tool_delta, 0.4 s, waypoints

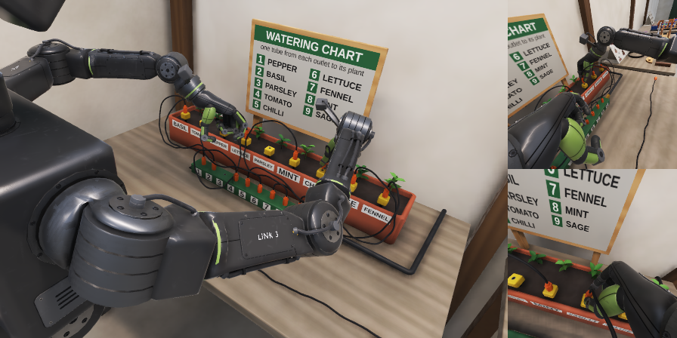R 245 507 822, -34 91 25, 67 4 75, 1, tips 15 36 124, 16 58 125, 7 45 62, -10 43 56, -22 42 51. L -39 435 760, 17 90 -41, -96 5 -29, 26, tips 16 -18 106, 17 -75 108, 6 -44 74, -10 -40 66, -21 -39 60. Base. Camera 664, 4 56 83, 100 -8 0

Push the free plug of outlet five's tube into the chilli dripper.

R495500509501500500499t502520492i503481492m500500500r500500500l501499501 L500500500500500500501t499500500i500500500m500500500r500500500l499500499
